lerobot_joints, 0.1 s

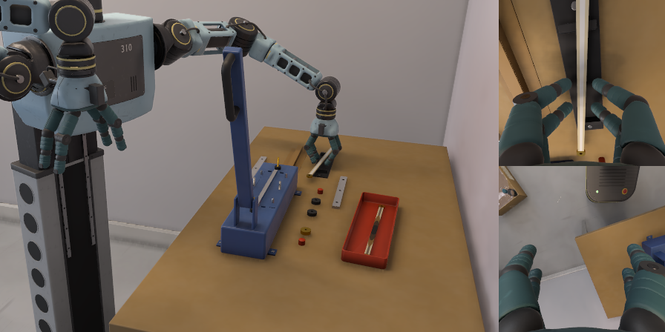R joints -3 119 24 132 -55 84 137, 329 -260 305, 0 0 -100, 0 100 0, 112, tips 19 -66 131, 19 66 131, -19 66 131, -19 -66 131. L joints 33 90 -61 76 -83 63 -4, 354 612 27, 1 0 -100, 98 20 1, 25, tips 19 21 131, 19 -21 131, -19 -21 131, -19 21 131. Torso joints 708. Base. Camera 1034 -813 640, -51 77 -38, 82 57 3
{"right_j1.pos": -3.0, "right_j2.pos": 119.5, "right_j3.pos": 24.0, "right_j4.pos": 131.8, "right_j5.pos": -55.0, "right_j6.pos": 84.2, "right_j7.pos": 137.1, "right_grip.pos": 100, "right_thumb_x.pos": 18.6, "right_thumb_y.pos": -65.8, "right_thumb_z.pos": 131.2, "right_index_x.pos": 18.6, "right_index_y.pos": 65.7, "right_index_z.pos": 131.2, "right_middle_x.pos": -18.6, "right_middle_y.pos": 65.7, "right_middle_z.pos": 131.2, "right_ring_x.pos": -18.6, "right_ring_y.pos": -65.7, "right_ring_z.pos": 131.2, "left_j1.pos": 33.0, "left_j2.pos": 89.7, "left_j3.pos": -60.6, "left_j4.pos": 75.6, "left_j5.pos": -82.7, "left_j6.pos": 62.8, "left_j7.pos": -4.1, "left_grip.pos": 23, "left_thumb_x.pos": 18.5, "left_thumb_y.pos": 20.8, "left_thumb_z.pos": 131.4, "left_index_x.pos": 18.6, "left_index_y.pos": -20.7, "left_index_z.pos": 131.2, "left_middle_x.pos": -18.6, "left_middle_y.pos": -20.6, "left_middle_z.pos": 130.9, "left_ring_x.pos": -18.6, "left_ring_y.pos": 21.0, "left_ring_z.pos": 131.2, "t1.pos": 707.8, "forward.pos": 0.0, "left.pos": 0.0, "turn_left.pos": 0.0}

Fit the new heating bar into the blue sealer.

{"right_j1.pos": -3.0, "right_j2.pos": 119.5, "right_j3.pos": 24.0, "right_j4.pos": 131.8, "right_j5.pos": -55.0, "right_j6.pos": 84.2, "right_j7.pos": 137.1, "right_grip.pos": 100, "right_thumb_x.pos": 18.6, "right_thumb_y.pos": -65.8, "right_thumb_z.pos": 131.2, "right_index_x.pos": 18.6, "right_index_y.pos": 65.7, "right_index_z.pos": 131.2, "right_middle_x.pos": -18.6, "right_middle_y.pos": 65.7, "right_middle_z.pos": 131.2, "right_ring_x.pos": -18.6, "right_ring_y.pos": -65.7, "right_ring_z.pos": 131.2, "left_j1.pos": 32.8, "left_j2.pos": 89.4, "left_j3.pos": -60.8, "left_j4.pos": 75.4, "left_j5.pos": -82.8, "left_j6.pos": 62.4, "left_j7.pos": -4.1, "left_grip.pos": 23, "left_thumb_x.pos": 18.5, "left_thumb_y.pos": 20.6, "left_thumb_z.pos": 131.4, "left_index_x.pos": 18.6, "left_index_y.pos": -20.6, "left_index_z.pos": 131.1, "left_middle_x.pos": -18.6, "left_middle_y.pos": -21.4, "left_middle_z.pos": 131.7, "left_ring_x.pos": -18.6, "left_ring_y.pos": 21.1, "left_ring_z.pos": 131.1, "t1.pos": 707.8, "forward.pos": 0.0, "left.pos": 0.0, "turn_left.pos": 0.0}
